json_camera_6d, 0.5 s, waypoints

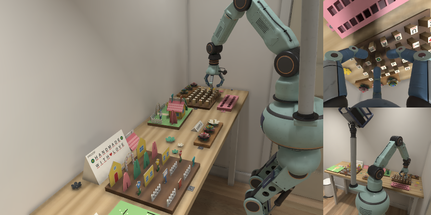R 330 -130 1598, 5 92 39, -99 9 -9, 44, tips 0 -30 133, 26 15 133, -26 15 133. Base. Camera 616, -5 -92 -39
{"arm": {"position": [0.330, -0.130, 1.598], "rotation": [0.120, 0.385, -0.915, -0.992, 0.090, -0.092], "gripper": 0.044, "thumb": [0.000, -0.030, 0.133], "index": [0.026, 0.015, 0.133], "middle": [-0.026, 0.015, 0.133]}, "base": [0.000, 0.000, 0.000]}

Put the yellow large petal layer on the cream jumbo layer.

{"arm": {"position": [0.366, -0.164, 1.798], "rotation": [-0.115, 0.401, -0.909, -0.992, -0.002, 0.124], "gripper": 0.044, "thumb": [0.000, -0.030, 0.133], "index": [0.026, 0.015, 0.133], "middle": [-0.026, 0.015, 0.133]}, "base": [0.000, 0.000, 0.000]}
